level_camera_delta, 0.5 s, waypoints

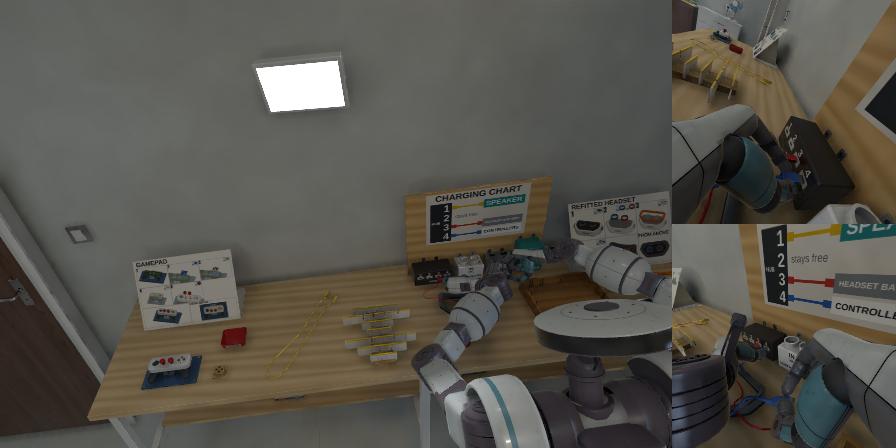R 537 1266 1329, -53 82 -21, -48 -9 87, 0, tips 25 42 133, 27 70 135, 9 55 85. L 329 1333 1419, -11 55 83, 99 -1 14, 2, tips 22 -43 153, 26 -74 155, 9 -56 78. Base. Camera 2186, -7 57 82, 99 12 0

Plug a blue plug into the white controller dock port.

R500500500500500500499t499502500i500498499m500500500 L498504504500500500498t505480493i502520493m500500500 B500500500
